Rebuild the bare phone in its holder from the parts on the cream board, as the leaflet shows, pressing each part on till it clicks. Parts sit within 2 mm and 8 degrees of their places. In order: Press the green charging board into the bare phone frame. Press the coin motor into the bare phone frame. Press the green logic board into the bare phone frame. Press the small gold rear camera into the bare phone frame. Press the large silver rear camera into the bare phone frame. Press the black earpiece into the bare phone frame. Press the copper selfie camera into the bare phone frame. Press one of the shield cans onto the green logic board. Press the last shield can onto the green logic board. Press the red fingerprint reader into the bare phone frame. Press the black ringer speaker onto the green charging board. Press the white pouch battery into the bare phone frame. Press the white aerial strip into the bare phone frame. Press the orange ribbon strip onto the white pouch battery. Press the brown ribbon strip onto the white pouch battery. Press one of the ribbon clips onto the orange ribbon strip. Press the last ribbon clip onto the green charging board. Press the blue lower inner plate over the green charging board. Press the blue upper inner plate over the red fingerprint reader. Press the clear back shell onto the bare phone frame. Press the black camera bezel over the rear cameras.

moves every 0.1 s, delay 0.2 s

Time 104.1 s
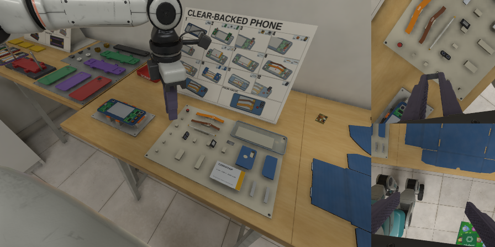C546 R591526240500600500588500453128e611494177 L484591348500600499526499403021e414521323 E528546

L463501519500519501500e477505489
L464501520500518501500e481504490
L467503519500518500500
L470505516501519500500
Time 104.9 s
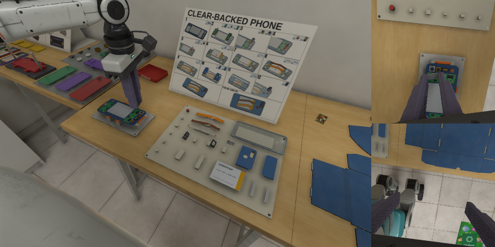C546 R591526240500600500588500453128e611494177 L458596362500600500470500405021e399527316 E528546

L500508500500512500500
L500504500501506500500
L500502500
hold
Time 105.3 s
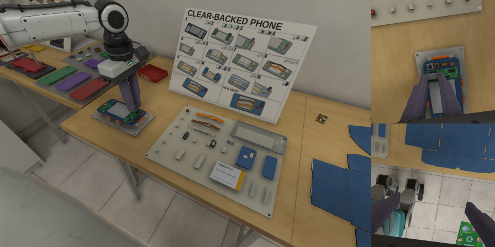C546 R591526240500600500588500453128e611494177 L457599362500600500453500412021e398529316 E528546

hold
hold
L500504500
L500507500
L500507500
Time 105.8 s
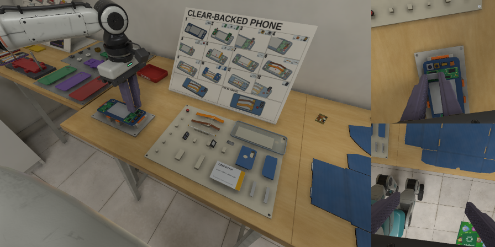C546 R591526240500600500588500453128e611494177 L457600362500600500453500412021e398529315 E528546

L501506500
L501506500
L500507500
L500508500
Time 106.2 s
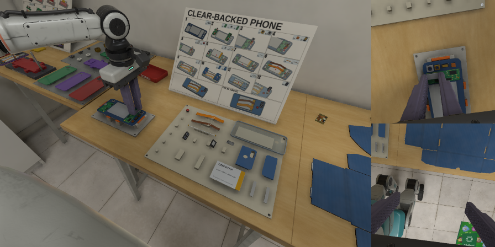C546 R591526240500600500588500453128e611494177 L457603362500600500453500412021e398530316 E528546

L500512500
L499512500499500500500
hold
hold
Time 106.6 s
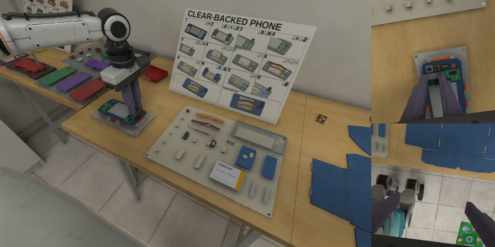C546 R591526240500600500588500453128e611494177 L457603363499600501453500412021e398530316 E528546

hold
L500509500500500500510
L500507500500500500506e499498499
L500504500
L499502499
L499501499
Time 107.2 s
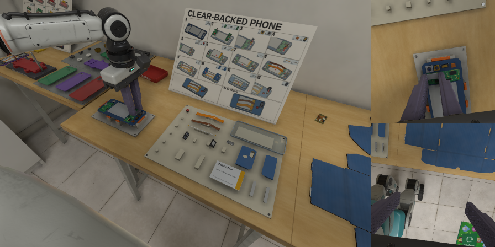C546 R591526240500600500588500453128e611494177 L457603363500600501453500412026e398530316 E528546

hold
hold
L500496499499498500500
L500490499499496500500
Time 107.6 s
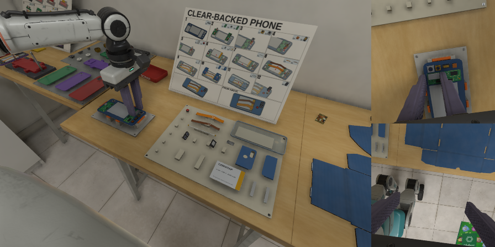C546 R591526240500600500588500453128e611494177 L457603362500600500453500412027e398529316 E528546

L503482499500491500500
L507478498501486500507
L518479494500483500500
L528484489500482500500
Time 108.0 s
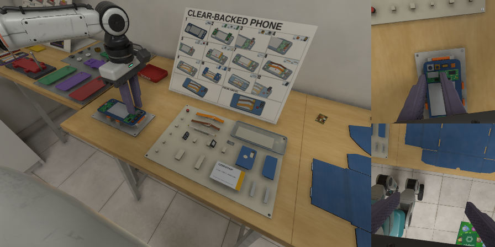C546 R591526240500600500588500453128e611494177 L457599362500600500459500409027e398528316 E528546

L536490486500483500500e521489511
L540496484500483500500e524490512
L542499483500483500500e526491512
L542500483500482499500e529492512
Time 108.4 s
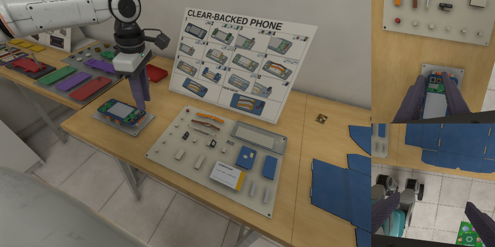C546 R591526240500600500588500453128e611494177 L471592357500600500487500401034e407523320 E528546

L542500483499482499500e530493511
L542501483499483500500e532493510
L542500484500483500500
L542500483500482499500
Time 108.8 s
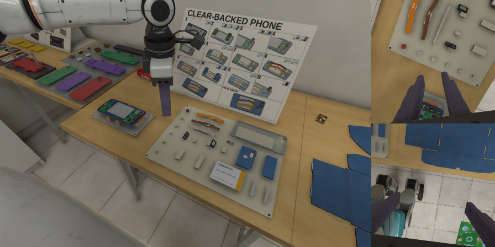C546 R591526240500600500588500453128e611494177 L489592349500600500514500401034e421520325 E528546

L542500483500482499500
L541500484500483499500e537495504
L542500484500483499500e538493501
L541501484500482500500e539494499
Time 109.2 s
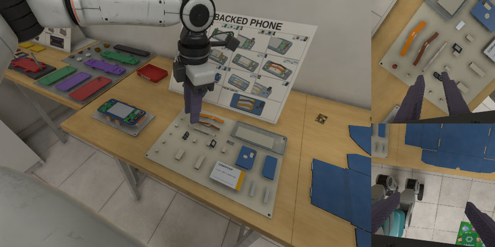C546 R591526240500600500588500453128e611494177 L505592343500600500537500407034e432518327 E528546

L539504484500482500500
L536508485500483499500
L527515489500483499500
L518519493500483499500
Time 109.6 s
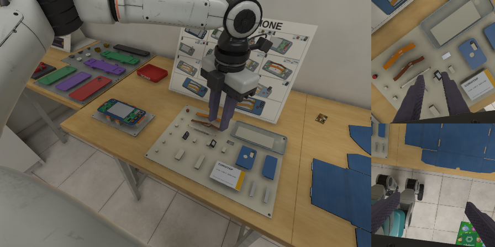C546 R591526240500600500588500453128e611494177 L525593335499600500563500422034e453517327 E528546

L509518497500483499500
L503515499500484500500
L500510500500489500500
L500505500500495499500
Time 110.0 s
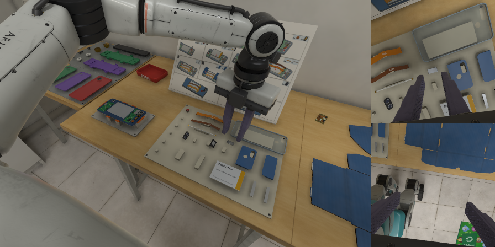C546 R591526240500600500588500453128e611494177 L532600332500600500581500441034e459520327 E528546

L500502501
L500501500500500500500
L500500500e501496499
hold
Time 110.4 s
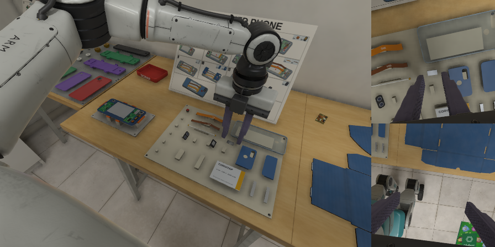C546 R591526240500600500588500453128e611494177 L532602332500600500585500448034e458521327 E528546

hold
L500506500500499500500
L500512500
L500514500
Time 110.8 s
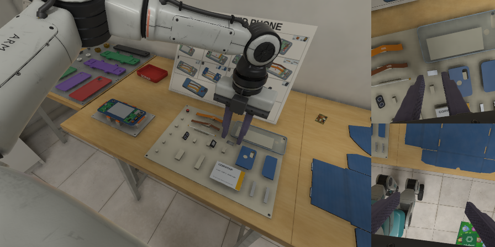C546 R591526240500600500588500453128e611494177 L532603332500600500585500448034e459520327 E528546

L499511500
L500508500
L500505500
hold
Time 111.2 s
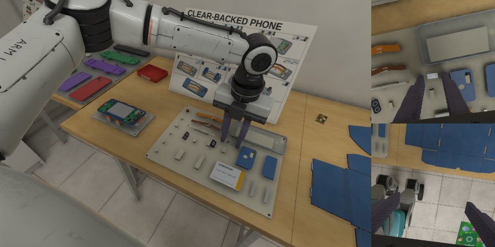C546 R591526240500600500588500453128e611494177 L532608332500600500586500448034e459522328 E528546

hold
L500500500500500500466
hold
hold
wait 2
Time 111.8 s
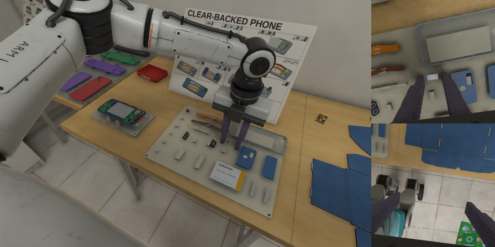C546 R591526240500600500588500453128e611494177 L532609332500600500586500448034e459523328 E528546

hold
hold
hold
L500494500500501500500
L500488500500503500500
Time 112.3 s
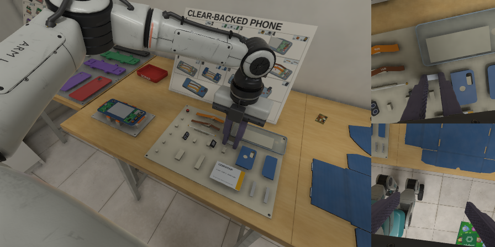C546 R591526240500600500588500453128e611494177 L532609332500600500586500448021e459523328 E528546

L499481501500509500500
L496477501500515500500
L489472503500517500500
L480472505500517500500e479484499
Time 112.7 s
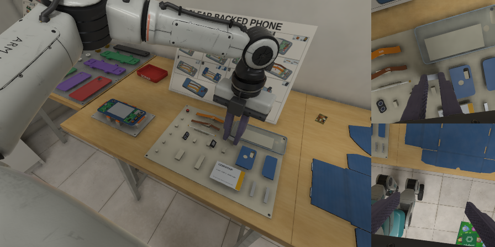C546 R591526240500600500588500453128e611494177 L531601333500600500578500437021e457520327 E528546

L469479508500517500500
L460488510500518501500
L456495512500518501500
L455499512500517501500
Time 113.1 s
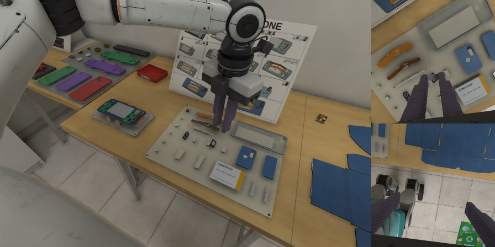C546 R591526240500600500588500453128e611494177 L519592336501600500559500419021e444516328 E528546

L455500512500517501500
L455500512500518501500e460505494
L455500512500518501500e460504491
L455501512500517501500e461505489
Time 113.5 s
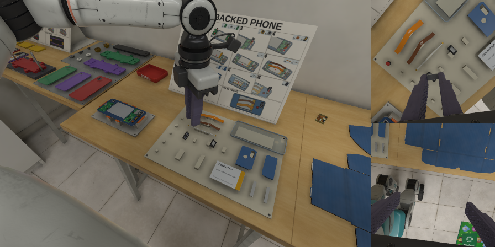C546 R591526240500600500588500453128e611494177 L499592341500600500535500406021e425519326 E528546

L455500512499517501500
L455500512499518501500
L456500512500518500500
L456501511501518500500
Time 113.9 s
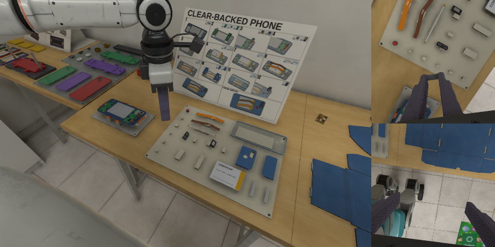C546 R591526240500600500588500453128e611494177 L482592346500600500512500401021e412521322 E528546

L457501511500518500500
L459503511500518501500
L466508509500517501500
L474512507501517501500e486506489
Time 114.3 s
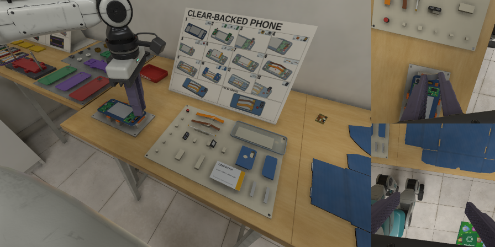C546 R591526240500600500588500453128e611494177 L462592351501600500485500401021e398526315 E528546

L485513504500518501500e491504493
L494512502500517500500e496503497
L498510501500511500500e500501500
L499506500501505500500
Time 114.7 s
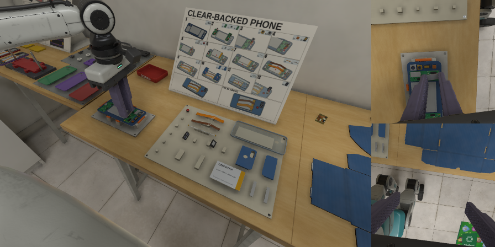C546 R591526240500600500588500453128e611494177 L453598353500600500456500410021e391530310 E528546

L500502500501502500500
hold
hold
L500504500
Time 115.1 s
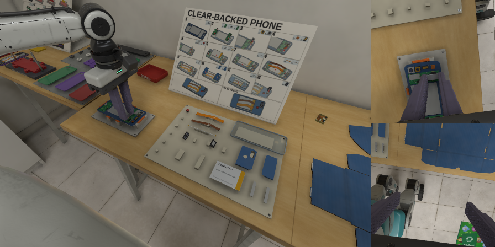C546 R591526240500600500588500453128e611494177 L452599353500600500452500412021e391530310 E528546

L500508500499501500500
L500508500
L500506500
L500506500
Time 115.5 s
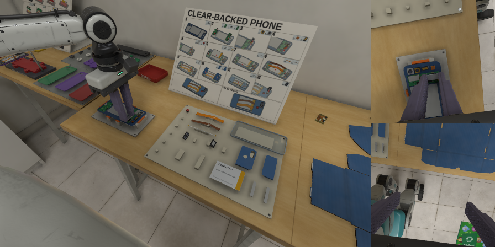C546 R591526240500600500588500453128e611494177 L452602353500600499451499413021e391530310 E528546

L500506500
L500508500
L500511500
L499511500500500500500
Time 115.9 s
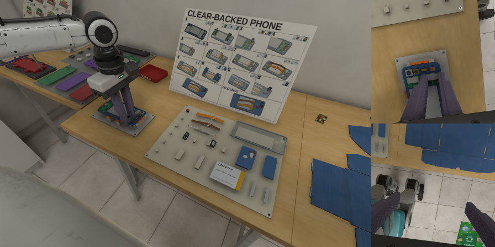C546 R591526240500600500588500453128e611494177 L452603353500600500451500413021e391531310 E528546

L499511500
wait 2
L500506500
L500502500499500500510
L500501500499500500506
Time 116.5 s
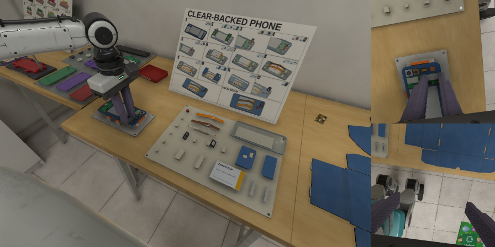C546 R591526240500600500588500453128e611494177 L452603354500600501451501413021e391531311 E528546

hold
hold
hold
hold
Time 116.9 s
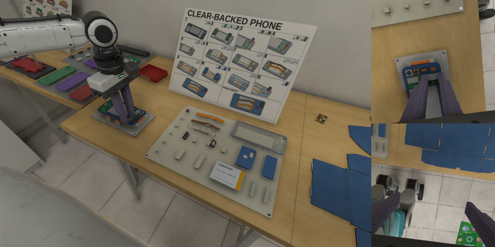C546 R591526240500600500588500453128e611494177 L452603353500600500451500413031e391531310 E528546

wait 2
L500496500
L500491499
L501492499500499500500
L502497498500498500500
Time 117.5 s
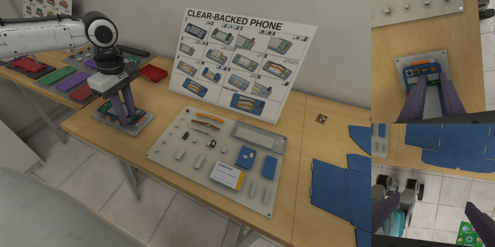C546 R591526240500600500588500453128e611494177 L452602353500600500451500413027e391530310 E528546

L502499499
hold
hold
L500500500500500500473
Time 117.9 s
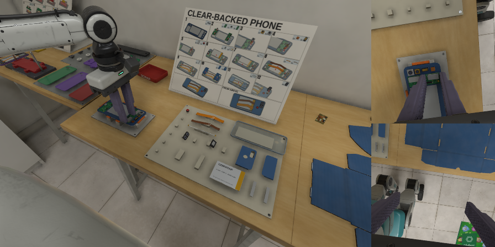C546 R591526240500600500588500453128e611494177 L453600353500600500453500412027e391530310 E528546

hold
hold
hold
hold
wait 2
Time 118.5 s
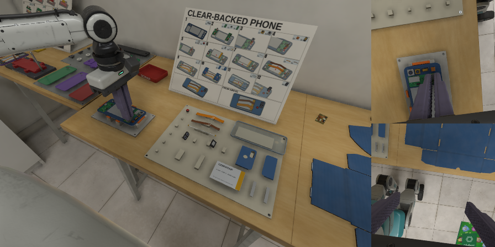C546 R591526240500600500588500453128e611494177 L453600353500600500453500412000e391530310 E528546

L500503500
L500506500
L500507500
L500507500
L500509500
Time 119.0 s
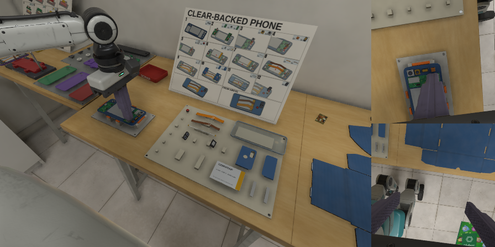C546 R591526240500600500588500453128e611494177 L453602353500600500453500412000e391531310 E528546

L500512500
L500512500
hold
hold
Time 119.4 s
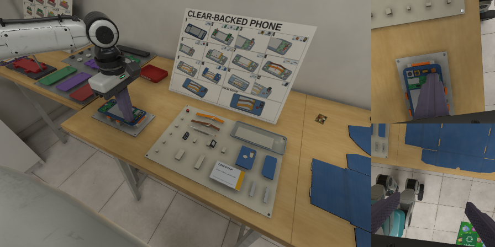C546 R591526240500600500588500453128e611494177 L453603353500600501453501412000e391531311 E528546

L500499500
L501487500
L509476503
L518473505500500500522e514486510
